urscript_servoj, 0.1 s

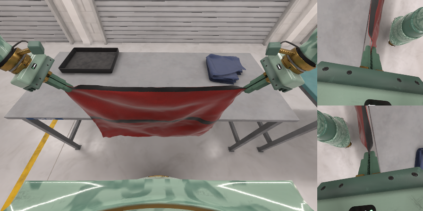R joints 54 73 -42 115 127 -102 -22, 408 -320 1170, 15 34 -93, 99 0 16, 3. L joints 71 78 -63 111 131 -90 -37, 413 324 1170, 14 -43 -89, -98 5 -18, 2. Torso joints 465. Base. Head 0 54. Camera 103 0 1493, 58 0 -81, 0 -100 0
servoj([0.9440, 1.2796, -0.7337, 2.0108, 2.2211, -1.7841, -0.3887]) # right
rq_move(249) # right
servoj([1.2328, 1.3579, -1.1055, 1.9417, 2.2947, -1.5765, -0.6503]) # left
rq_move(250) # left
set_torso([0.465])
set_base([0.000, 0.000, 0.0000])
set_head([-0.0009, 0.9480])

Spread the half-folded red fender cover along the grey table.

servoj([0.8764, 1.2560, -0.7458, 1.9824, 2.1410, -1.7197, -0.4466]) # right
rq_move(255) # right
servoj([1.1733, 1.3332, -1.1256, 1.9150, 2.2283, -1.5178, -0.6940]) # left
rq_move(254) # left
set_head([0.0011, 0.9480])
